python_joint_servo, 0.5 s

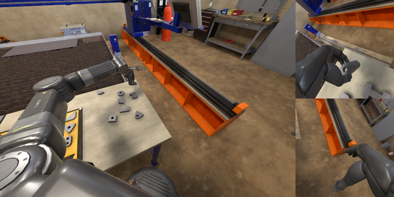R joints 45 114 -37 132 89 -52 33, 333 -400 1062, 0 0 -100, 100 0 0, 96, tips 15 -12 123, 21 106 124, 4 106 125, -13 107 122, -28 104 102. L joints 78 52 -78 80 56 -62 46, 614 361 928, 0 0 -100, -97 -22 0, 30, tips 15 -23 124, 24 -67 126, 6 -70 125, -10 -42 57, -22 -41 51. Torso joints 301. Base. Head 20 45. Camera 84 28 1392, 64 24 -73, 34 -94 -1
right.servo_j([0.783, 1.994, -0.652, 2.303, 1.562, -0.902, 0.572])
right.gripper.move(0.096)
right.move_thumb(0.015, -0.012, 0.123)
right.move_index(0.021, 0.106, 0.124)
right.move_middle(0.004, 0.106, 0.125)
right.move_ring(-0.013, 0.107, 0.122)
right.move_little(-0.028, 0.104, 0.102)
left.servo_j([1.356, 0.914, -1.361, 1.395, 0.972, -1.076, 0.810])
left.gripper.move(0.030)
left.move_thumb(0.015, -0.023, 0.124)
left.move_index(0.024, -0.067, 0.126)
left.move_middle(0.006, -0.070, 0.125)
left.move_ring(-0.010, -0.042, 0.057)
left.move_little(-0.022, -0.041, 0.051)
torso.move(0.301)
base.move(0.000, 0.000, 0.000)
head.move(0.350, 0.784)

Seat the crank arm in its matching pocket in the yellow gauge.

left.servo_j([1.356, 0.916, -1.360, 1.398, 0.971, -1.077, 0.812])
left.gripper.move(0.016)
left.move_thumb(0.016, -0.040, 0.120)
left.move_index(0.023, -0.058, 0.124)
left.move_middle(0.006, -0.062, 0.123)
left.move_ring(-0.010, -0.043, 0.056)
left.move_little(-0.021, -0.042, 0.051)
base.move(0.000, 0.000, 0.172)
